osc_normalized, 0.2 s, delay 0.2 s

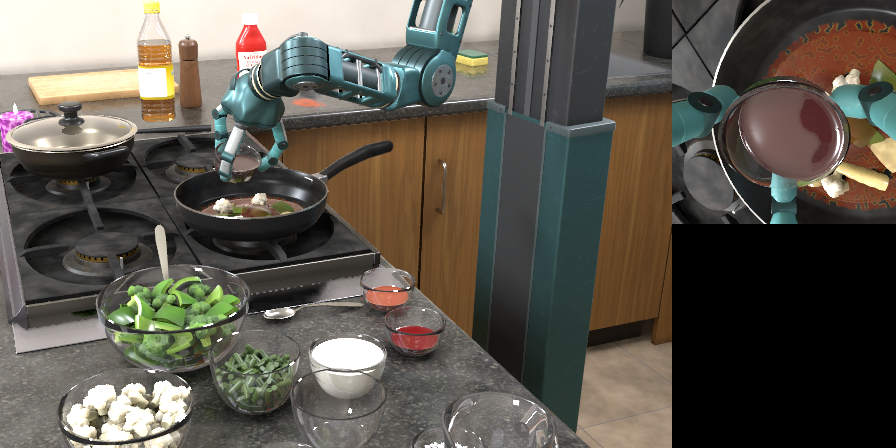R 479 -60 125, 12 -39 -91, -26 87 -41, 67, tips 0 -41 152, 36 21 152, -36 21 152. Base. Camera 1029 1269 582, -45 -81 -37, -88 48 1

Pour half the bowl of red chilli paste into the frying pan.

[-0.003, 0.016, 0.025, -0.222, -0.067, 0.001, 0.30, 0.000, 0.000, 0.000, 0.000, 0.000, 0.000, 0.000, 0.000, 0.000, 0.000, 0.000, 0.000]
